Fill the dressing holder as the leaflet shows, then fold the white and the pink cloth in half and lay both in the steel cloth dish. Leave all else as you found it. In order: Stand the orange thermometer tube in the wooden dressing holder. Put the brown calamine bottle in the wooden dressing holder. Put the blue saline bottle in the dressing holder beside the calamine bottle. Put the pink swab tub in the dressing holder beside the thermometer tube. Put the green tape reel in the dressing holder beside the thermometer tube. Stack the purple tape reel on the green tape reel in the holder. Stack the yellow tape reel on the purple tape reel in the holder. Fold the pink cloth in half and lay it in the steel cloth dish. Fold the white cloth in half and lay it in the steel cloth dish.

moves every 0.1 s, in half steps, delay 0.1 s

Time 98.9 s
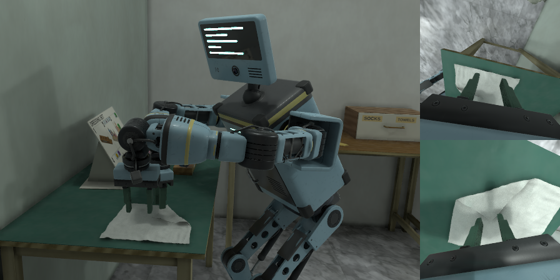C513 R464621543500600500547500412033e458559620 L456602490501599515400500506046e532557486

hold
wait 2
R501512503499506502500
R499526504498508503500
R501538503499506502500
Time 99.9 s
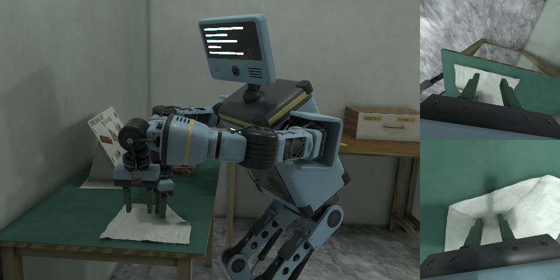C513 R464630544499600499543500410033e457564620 L456602490501599514400500506046e532557486

hold
R500504500500500500497
hold
hold
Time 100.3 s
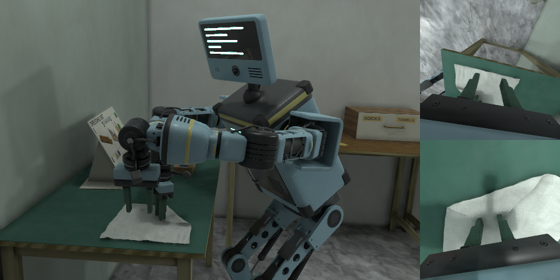C513 R464631544499600499543500410031e457565620 L456602490501599514400500506046e532557486

hold
R499506502502500501492
R499506502500500500490
R499506502501500498490
R499506502501500498490
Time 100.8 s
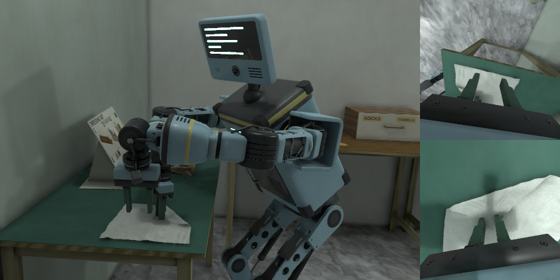C513 R464631544498600499543500410021e457565620 L456602490501599514400500506046e532557486

R502506501501500498494
R502506501501500498494
hold
R500506500503500499500
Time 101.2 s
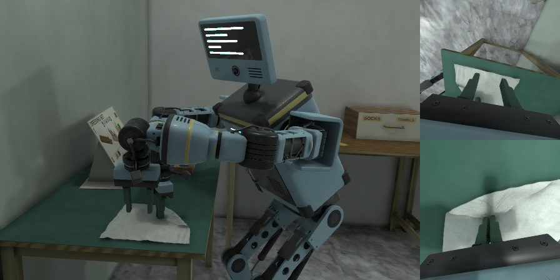C513 R464631544500600499543499410004e457565620 L456602490501599514400500506046e532557486

R500504500502500497500
R499504502502500497495
hold
hold
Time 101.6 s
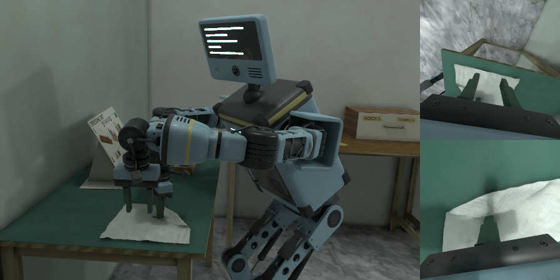C513 R464631544501600500543500410000e457565620 L456602490501599514400500506046e532557486

R508494506499500504540e497484508
R516488509498500506500e495478511
R513500506498500503500
R505518503
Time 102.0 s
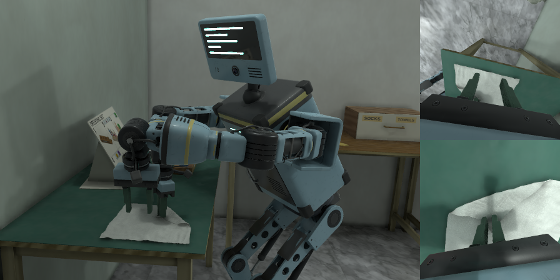C513 R466630545499600500543500410017e457563621 L456602490501599514400500506046e532557486

R500518500
hold
hold
R500510500500500500490
R500510500500500500490
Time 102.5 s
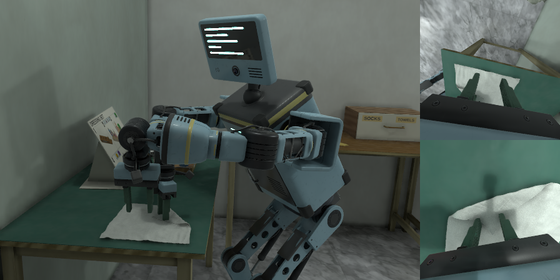C513 R466631545499600499543500410040e457564621 L456602490501599514400500506046e532557486

R500510500501500498490
R500510500503500499490
R500510500503500499490
R499510502501500498490
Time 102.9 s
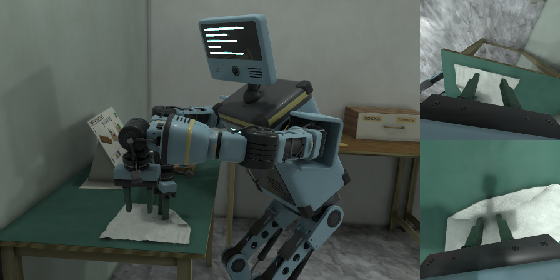C513 R467631545499600499543500410023e457564621 L456602490501599514400500506046e532557485

R498510503501500498490
R498510503501500498493
R499510502503500499493
R499510502503500499495
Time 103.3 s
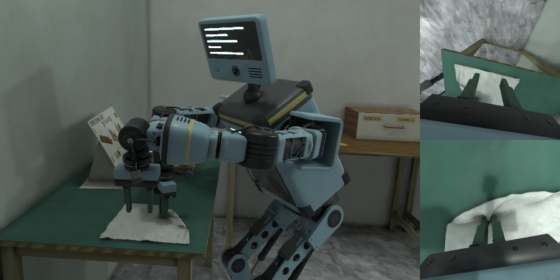C513 R466631545500600499543499410010e457564621 L456602490501599514400500506046e532557485

R499506502501500498495
R499504502501500498495
hold
hold
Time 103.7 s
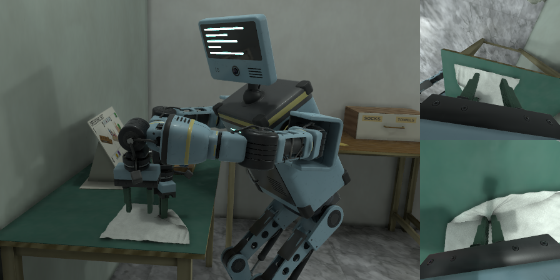C513 R466631545501600500543500410008e457564621 L456602490501599514400500506046e532557485

R499504502501500498500
hold
R499502502
R499502502503500499500
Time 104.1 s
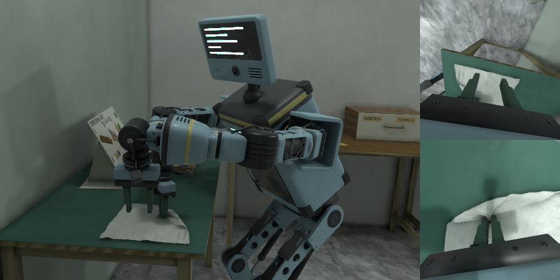C513 R466631545502600500543499410008e457564621 L456602490501599514400500506046e532557486

hold
R499502502501500498500
hold
hold
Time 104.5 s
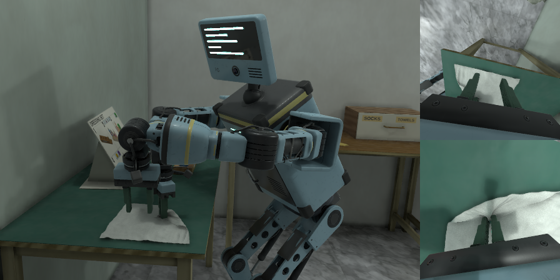C513 R466631545502600501543500410008e457565620 L456602490501599514400500506046e532557486

R507486505501500503500
R513468509497498508500
R523460516493494514500
R533466523489488519500e489454526
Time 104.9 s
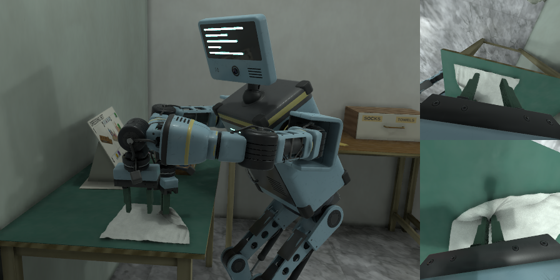C513 R468627546498600499544500410008e456562622 L456602490501599514400500506046e532557486

R541478526488484521500
R542490527487482523500
R543500530484482523500
R541506528484482523500
